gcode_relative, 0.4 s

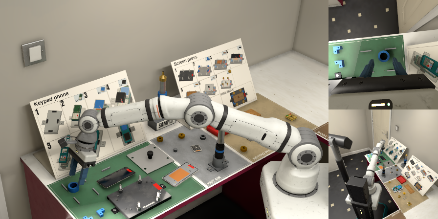R 855 52 52, 23 19 -95, 63 -77 0, 54. Base. Camera 535 1407 1223, 1 -84 -54, -100 -3 3

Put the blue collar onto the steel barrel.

G91 G1 X7.3 Y6.6 Z-29.9
